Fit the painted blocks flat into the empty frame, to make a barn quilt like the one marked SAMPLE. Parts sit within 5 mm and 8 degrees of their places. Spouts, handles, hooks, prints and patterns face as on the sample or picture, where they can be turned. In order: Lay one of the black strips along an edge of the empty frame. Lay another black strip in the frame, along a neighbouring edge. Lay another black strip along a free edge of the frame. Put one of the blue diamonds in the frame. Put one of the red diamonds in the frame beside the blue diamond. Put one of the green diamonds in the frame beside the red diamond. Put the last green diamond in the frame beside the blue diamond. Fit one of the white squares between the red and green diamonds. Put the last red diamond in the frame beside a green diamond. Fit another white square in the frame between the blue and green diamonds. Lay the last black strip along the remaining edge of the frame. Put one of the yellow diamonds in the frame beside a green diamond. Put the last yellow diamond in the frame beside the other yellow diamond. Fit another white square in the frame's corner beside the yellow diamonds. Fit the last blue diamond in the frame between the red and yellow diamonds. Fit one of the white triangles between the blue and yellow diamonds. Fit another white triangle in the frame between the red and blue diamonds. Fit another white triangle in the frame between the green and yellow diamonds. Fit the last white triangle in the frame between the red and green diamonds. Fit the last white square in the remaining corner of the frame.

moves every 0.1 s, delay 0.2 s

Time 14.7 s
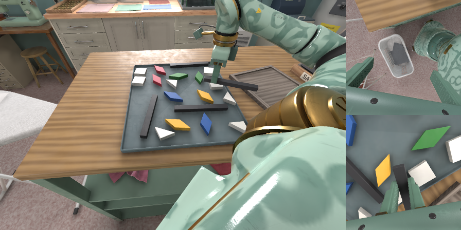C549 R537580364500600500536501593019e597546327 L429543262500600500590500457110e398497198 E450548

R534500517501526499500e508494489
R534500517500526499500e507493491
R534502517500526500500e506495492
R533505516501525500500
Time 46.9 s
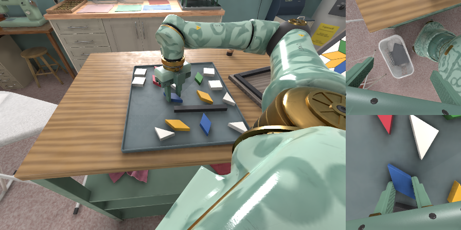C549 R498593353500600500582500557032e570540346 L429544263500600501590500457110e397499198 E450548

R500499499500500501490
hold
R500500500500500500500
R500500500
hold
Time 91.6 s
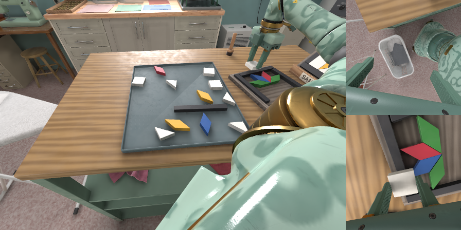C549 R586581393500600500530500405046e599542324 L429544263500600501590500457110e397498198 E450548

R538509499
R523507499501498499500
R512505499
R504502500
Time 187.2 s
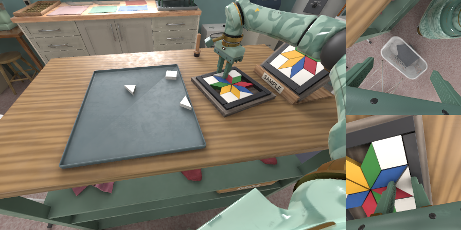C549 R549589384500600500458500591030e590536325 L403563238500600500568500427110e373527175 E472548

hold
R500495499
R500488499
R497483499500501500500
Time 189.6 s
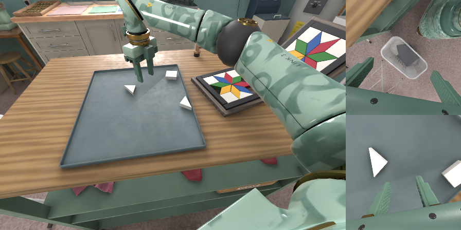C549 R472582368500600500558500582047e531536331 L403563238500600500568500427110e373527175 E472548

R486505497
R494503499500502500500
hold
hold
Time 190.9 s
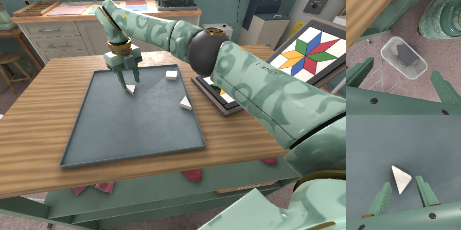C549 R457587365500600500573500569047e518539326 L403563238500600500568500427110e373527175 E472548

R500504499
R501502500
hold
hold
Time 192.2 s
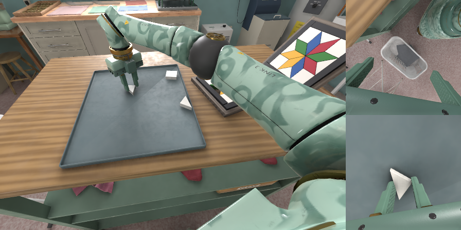C549 R457591365500600500573500568031e519541327 L403563238500600500568500427110e373527175 E472548

hold
hold
R501489500
R502478500
R508474500
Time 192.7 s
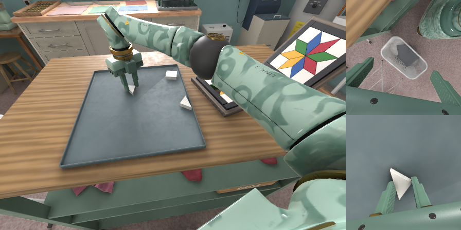C549 R457591365500600500573500568031e519541327 L403563238500600500568500427110e373527175 E472548

R517478498500502500500
R532484499499504500500e536497514
R546490498499505500500
R555495498499506500500
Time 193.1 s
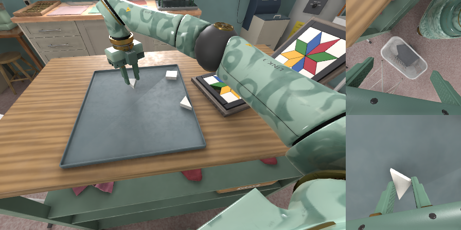C549 R460583365500600501574500568031e523536329 L403563238500600500568500427110e373527176 E472548

R558498497499506499500
R559500497499507499500
R559501497499507499500
R560500497499507500500
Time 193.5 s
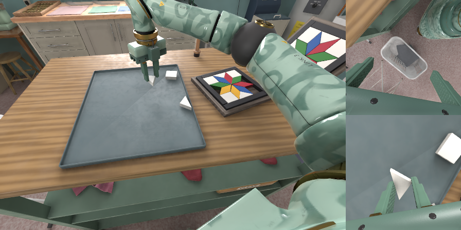C549 R481580365499600501579500562031e546537334 L403563238500600500568500427110e373527175 E472548

R560500497499506500500
R559500497499506500500
R559502497499507499500
R559504497500507499500
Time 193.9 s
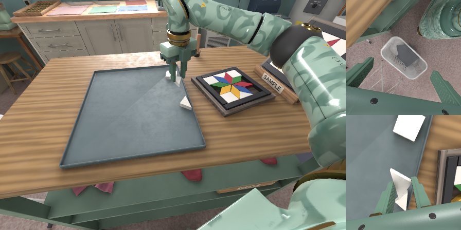C549 R505580364499600501584500554031e570538333 L403563238500600500568500427110e373527175 E472548

R557507497500506499500
R548509498499505500500
R538509498499504500500
R524507499500503500500
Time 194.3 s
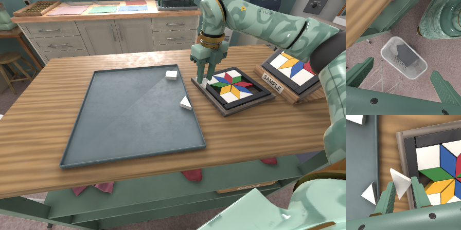C549 R529581363500600501589500546031e590539325 L403563238500600500568500427110e373527175 E472548

R512505499
R504503500
hold
hold
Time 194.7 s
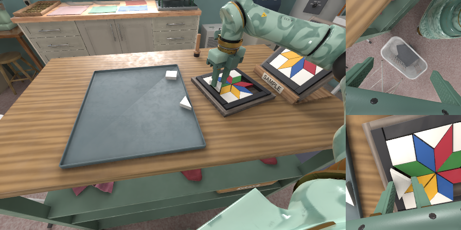C549 R540585363500600500591500542031e598541320 L403563238500600500568500427110e373527175 E472548

hold
R501500499
R501501499
R501502500
R501503500
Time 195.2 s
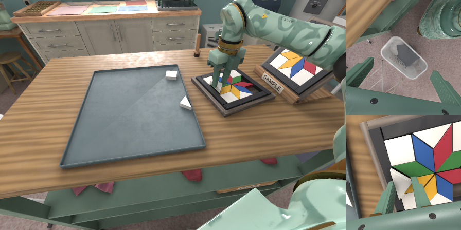C549 R541585363500600500591500542031e598541320 L403563238500600500568500427110e373527175 E472548

R500504500
R500505499
R500505499
R501505499
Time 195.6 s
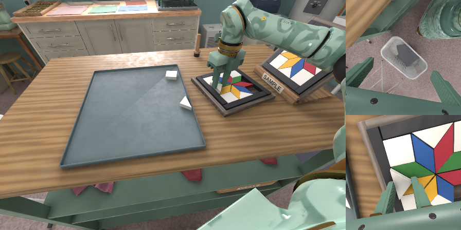C549 R541587363500600500591500542031e599541320 L403563238500600500568500427110e373527175 E472548

R500504500
R500503500
hold
hold
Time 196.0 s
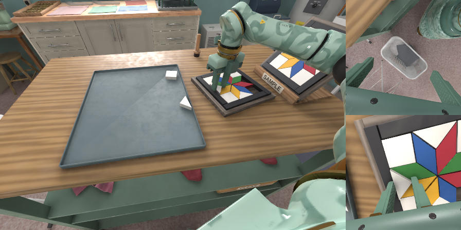C549 R541589363500600500591500542031e599542320 L403563238500600500568500427110e373527175 E472548

hold
R500500500500501500510
R500500500500501499506
hold
hold
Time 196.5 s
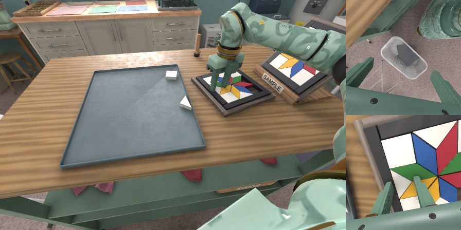C549 R541589363500600500591500541038e599542320 L403563238500600500568500427110e373527175 E472548

R500496499
R500489499
R498484498
R492483496
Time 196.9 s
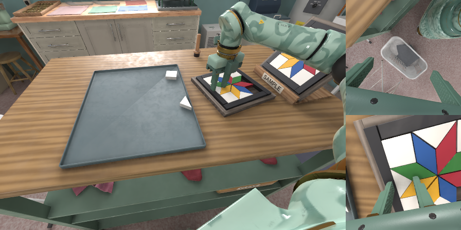C549 R541589363501600500591499541037e598542320 L403563238500600500568500427110e373527175 E472548

R483487490500502500510
R472491485500503500500
R464495480500504500500
R460498478500505501500
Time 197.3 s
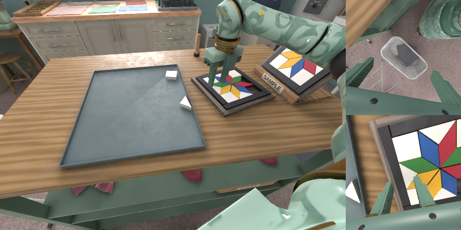C549 R536582360501600500592499539047e597540321 L403563238500600500568500427110e373527175 E472548

R459501477500505501500
R459504477500504500500e471509514
R463505479500504500500
R469506483500504500500
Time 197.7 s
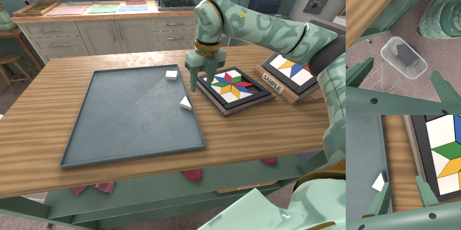C549 R519582351500600501594500533047e588541326 L403563238500600500568500427110e373527175 E472548

R478505488
R488504493
R495503496
hold
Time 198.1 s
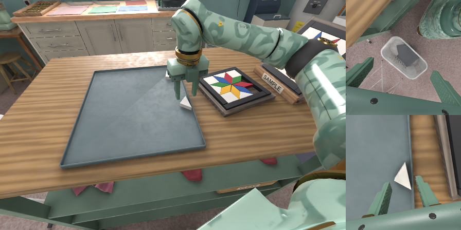C549 R508584345501600500596499529047e578544330 L403563239500600500568500427110e373527175 E472548

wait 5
R501500500
hold
hold
hold
R501502500500501500500
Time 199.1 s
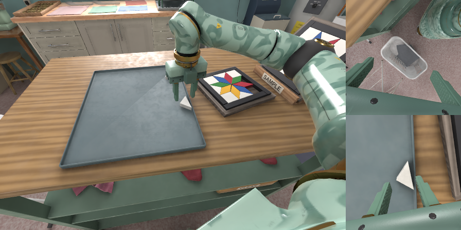C549 R507585344500600500596499529047e577545331 L403563238500600500568500427110e373527175 E472548

R501505500
R501507500
R500508500
R500509499
R500509499
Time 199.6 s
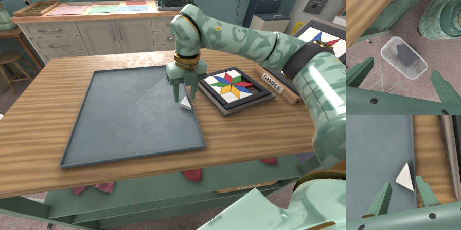C549 R508587344501600500596499529047e577546330 L403563238500600500568500427110e373527175 E472548

R501506500
R501504500
hold
hold
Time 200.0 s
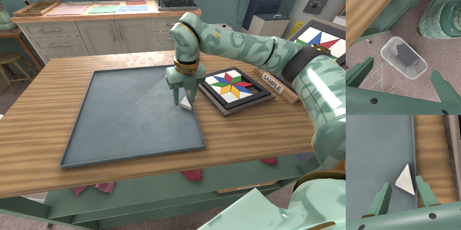C549 R508590344501600500596499529047e577548330 L403563238500600500568500427110e373527175 E472548

hold
R500500500500500501460
R500500500500500501460
R500500499500500500468
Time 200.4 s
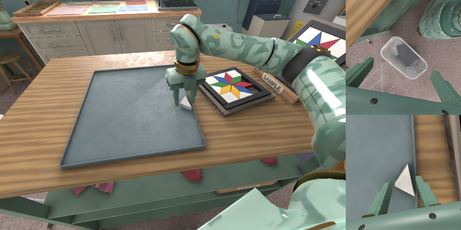C549 R508591344500600500596499529047e578548330 L403563238500600500568500427110e373527175 E472548

hold
hold
R500500500
hold
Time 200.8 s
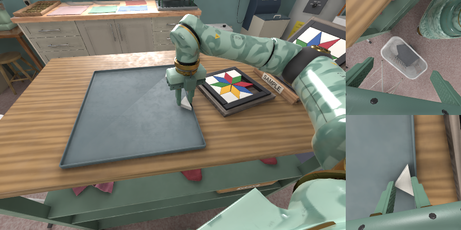C549 R508591344500600500596500529030e578548330 L403563239500600500568500427110e373527175 E472548

hold
R500489500
R501479500
R507474503
R516478507500499500500
R529484514499498500500
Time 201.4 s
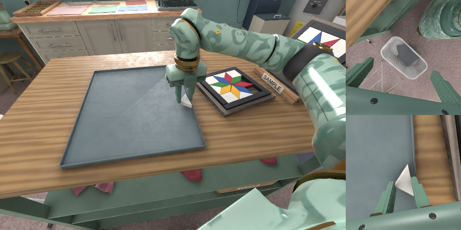C549 R508587344500600500596500529030e578546330 L403563238500600500568500427110e373527175 E472548

R541490520499498500500
R549495523500497500500
R552498525501497500500
R552499525500497499500
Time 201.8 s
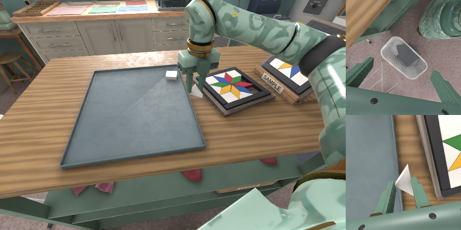C549 R518580350500600499595500531030e586541327 L403563238500600500568500427110e373527175 E472548

R552499525500497499500
R552500526500497500500
R552502525500497500500
R552504525500497500500
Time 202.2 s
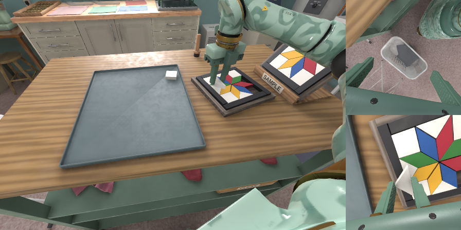C549 R540580360500600500594500535030e598540320 L403563238500600500568500427110e373527175 E472548

R550507524501497499500
R543509521501497499500
R533509516
R521508510
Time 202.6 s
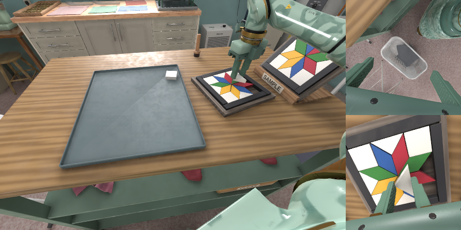C549 R561581371499600499592501539030e605539315 L403563238500600500568500427110e373527175 E472548

R511505505
R504503502500499500500
hold
hold
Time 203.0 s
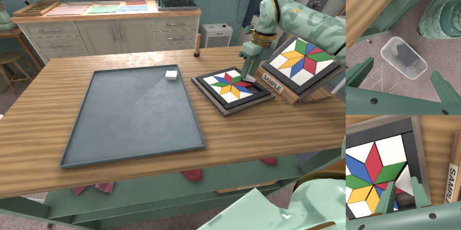C549 R571585376500600500591500541030e606540313 L403563238500600500568500427110e373527175 E472548

hold
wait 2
R499499499
hold
hold
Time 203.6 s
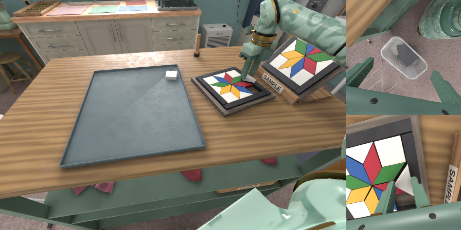C549 R571585376500600500591500541030e606540313 L403563238500600500568500427110e373527175 E472548

hold
R500500500
R499502500
R499503500
R499503500
R499503500
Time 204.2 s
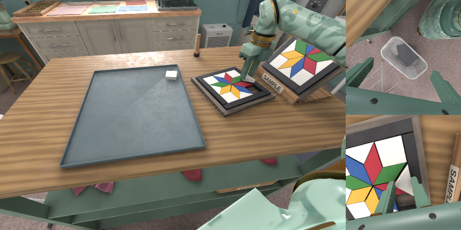C549 R571585376500600500591500541030e606540314 L403563239500600500568500427110e373527175 E472548

R500504499
R500505499
R501505500
R500504500
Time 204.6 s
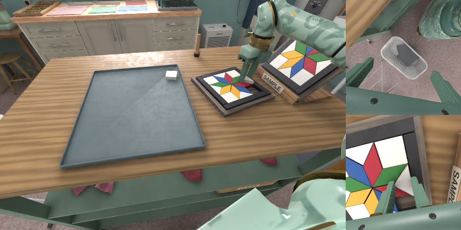C549 R570587376500600500591500541030e606541314 L403563238500600500568500427110e373527175 E472548

R500503500
hold
hold
hold
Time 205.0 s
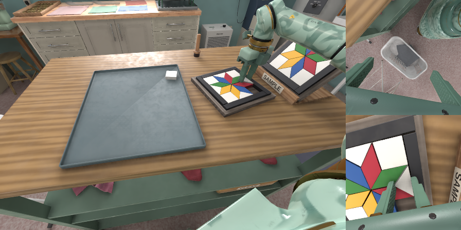C549 R570589376500600500591500541030e606541314 L403563238500600500568500427110e373527175 E472548

R500499499500500500510
R500499499500500500505
hold
hold
R500496500
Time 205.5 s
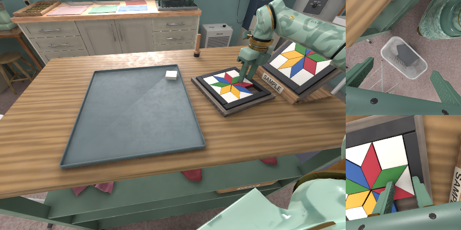C549 R570589376500600500591500541035e606541314 L403563238500600500568500427110e373527175 E472548

R500489500
R496484500500501500500
R490483501500502500500
R478486504500504500526
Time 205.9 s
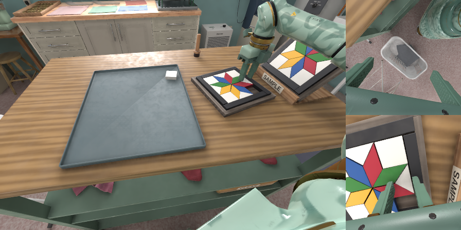C549 R570587376500600500591500541035e606541314 L403563238500600500568500427110e373527175 E472548

R465491507500507499500
R455495509501509499500
R450498509501509500500
R448499509500510500500
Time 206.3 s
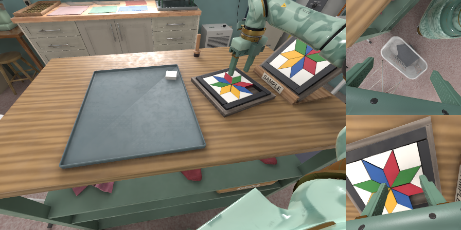C549 R562582378500600500593500536061e601539318 L403563239500600500568500427110e373527176 E472548

R448500509500510500500
R447500509501510500500
R448500509501509500500
R448499509501509500500
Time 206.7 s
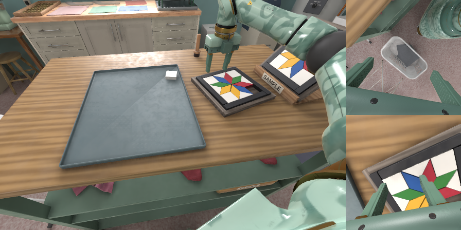C549 R538581382501600500598500521061e586539327 L403563238500600500568500427110e373527175 E472548

R448499509501510501500
R448501509501510501500
R449503509501510500500
R454504508501509500500
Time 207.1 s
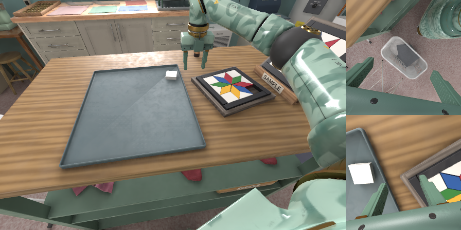C549 R519581385500600500600500508061e567539333 L403563238500600500568500427110e373527175 E472548

R462505507501507500500
R474505505501505500500
R485504503
R494503502
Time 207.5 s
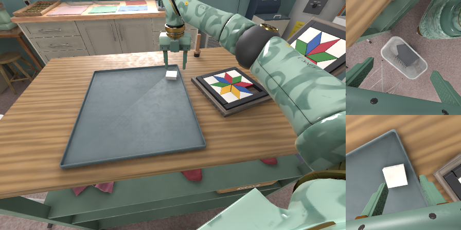C549 R500583389500600500600500496061e546539334 L403563239500600500568500427110e373527175 E472548

hold
hold
hold
R500499499
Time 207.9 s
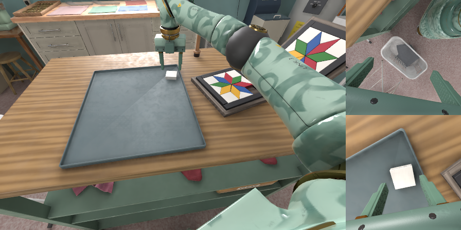C549 R495585390501600500600499493061e540539334 L403563238500600500568500427110e373527175 E472548

hold
R500502500500501500500
R500505500
R500509500
R500510500
R501511500
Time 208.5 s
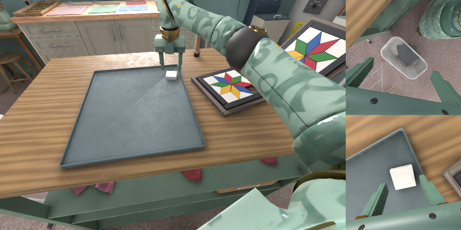C549 R495586390501600500600500493061e540540334 L403563238500600500568500427110e373527175 E472548

R500509499
R500507499
R500504500
R501502500
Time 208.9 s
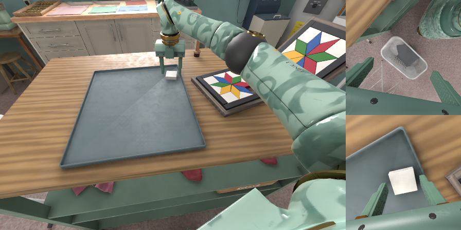C549 R495590390501600500600500493061e541542334 L403563238500600500568500427110e373527175 E472548

hold
R501500499500500501482
hold
hold
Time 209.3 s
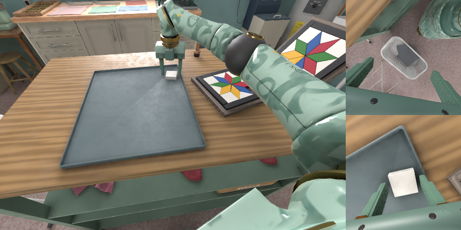C549 R495592390500600500600500493061e541543334 L403563238500600500568500427110e373527175 E472548

hold
R500499500500500500496
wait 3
R500489499
R501478499
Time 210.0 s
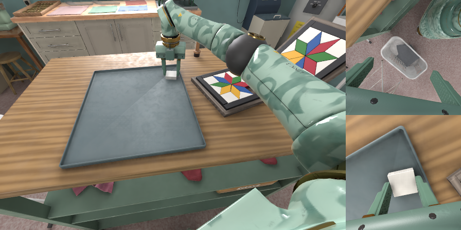C549 R495592390500600500600500493046e541543334 L403563238500600500568500427110e373527175 E472548

R507474497500499500500
R516478494499497500500
R531484489499494500500
R544490485499492500500
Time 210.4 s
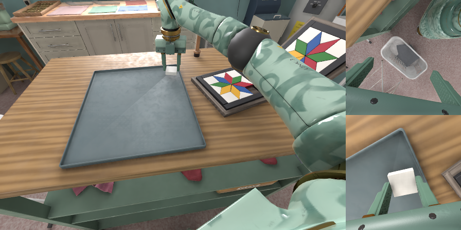C549 R496585389500600500600500493046e543539334 L403563239500600500568500427110e373527175 E472548

R553495481499491500500
R556498480499491500500
R556500479499490500500e559506486
R556501479499490500500
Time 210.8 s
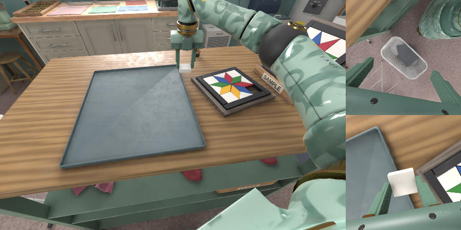C549 R512580384500600501600500504046e563538334 L403563238500600500568500427110e373527175 E472548

R557501479499490500500
R557500479499490499500
R557500480499490499500
R556501480499490500500
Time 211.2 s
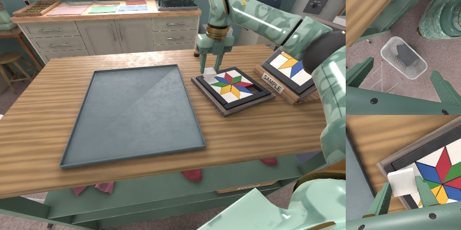C549 R535580376499600501598500517046e587540326 L403563238500600500568500427110e373527175 E472548

R556504480499490500500
R554507480499490500500
R546509483499492500500
R536509487500494500500
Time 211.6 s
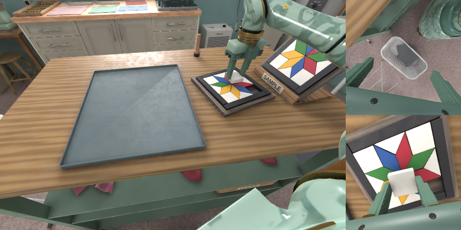C549 R556580369500600500595500530046e606540314 L403563238500600500568500427110e373527175 E472548

R523507492500496499500
R512505496
R504502498500499500500
hold
